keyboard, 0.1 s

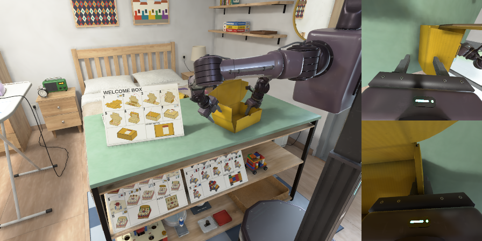R 433 587 1247, -22 93 29, 80 0 60, 10. L 188 505 1041, 53 76 39, 61 -65 45, 62. Base. Camera 613, -1 45 89, 100 2 0

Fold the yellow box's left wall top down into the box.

R> x2 L> d12 r2 w9 i1
